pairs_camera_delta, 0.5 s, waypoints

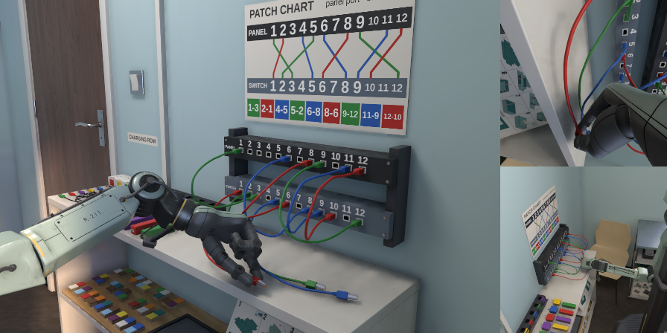R 2 213 846, 56 75 -36, 71 -20 68, 2, tips 17 41 149, 22 69 152, 8 54 76, -13 51 68. Base. Camera 411, 0 -98 -20

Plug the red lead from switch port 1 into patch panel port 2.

position x=-84 y=-37 z=+38 rotation rx=+2.8 ry=-21.6 rz=+3.5 grip=-2 thumb thumb_x=+4 thumb_y=+18 thumb_z=-6 index index_x=+3 index_y=-18 index_z=-7 middle middle_x=+0 middle_y=-1 middle_z=+0 ring ring_x=+0 ring_y=+0 ring_z=+0 | base forward=+0 left=+0 turn_left=+0.0
